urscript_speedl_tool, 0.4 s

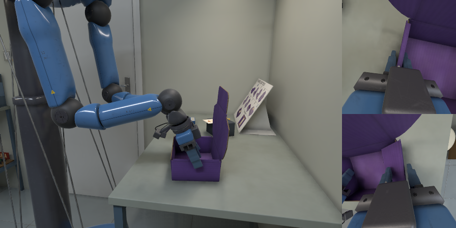R 85 335 721, 40 91 10, -4 12 -99, 43. L 107 384 956, 53 84 8, -1 10 -99, 19. Base. Camera 412, 0 24 97, 100 0 0

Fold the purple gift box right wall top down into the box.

speedl(in_tool([-0.002, 0.010, 0.046, -0.51, 0.36, -0.01]), a=5) # right
rq_move(206) # right
speedl(in_tool([0.000, 0.000, 0.000, 0.00, 0.00, 0.00]), a=5) # left
rq_move(209) # left
set_base([-0.001, 0.000, -0.001])
